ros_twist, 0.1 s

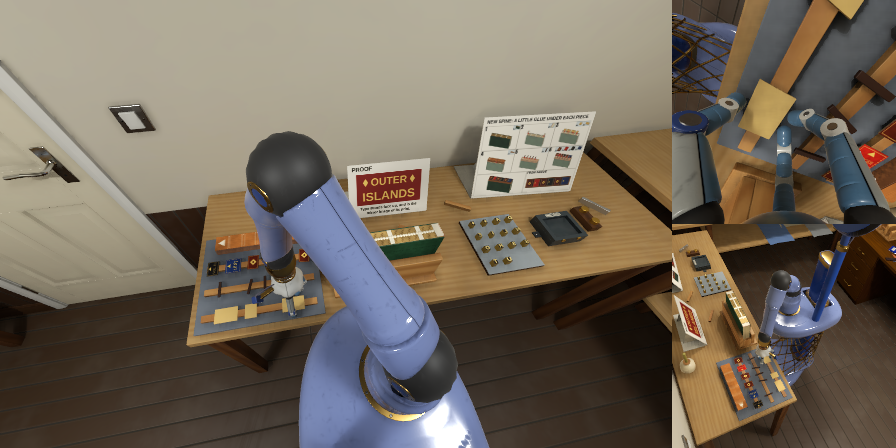R 327 216 826, -1 0 -100, 100 -1 -1, 39, tips 0 -56 147, 11 7 147, -11 7 147. Base. Head -10 54. Camera 12 138 1597, 58 -10 -81, -18 -98 0

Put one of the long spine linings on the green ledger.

twist: {linear: {x: 0.000, y: 0.000, z: 0.000}, angular: {x: 0.00, y: 0.00, z: 0.00}}
gripper: {position: 0.037}
thumb: {thumb_x: 0.000, thumb_y: 0.048, thumb_z: 0.000}
index: {index_x: 0.000, index_y: 0.000, index_z: 0.000}
middle: {middle_x: 0.000, middle_y: 0.000, middle_z: 0.000}
cmd_vel: {linear: {x: 0.000, y: 0.000}, angular: {z: 0.00}}
head: {pan: 0.00, tilt: 0.00}
